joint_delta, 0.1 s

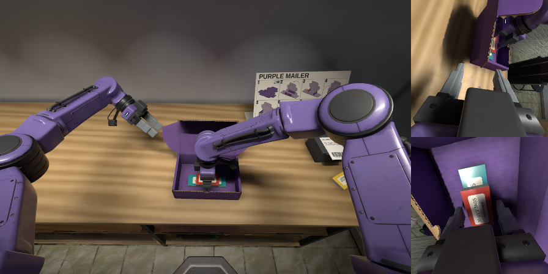R joints 112 6 47 97 -52 -58 2, 443 -7 41, 0 0 -100, 100 -3 0, 64. L joints 89 36 77 52 4 -110 -35, 580 192 169, -32 -71 -62, -90 2 44, 60. Torso joints 751. Base. Head 0 50. Camera 128 0 663, 64 0 -77, 0 -100 0

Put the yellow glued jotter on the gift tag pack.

R571551517557548461491500 L501501500503499502500500 B500500500
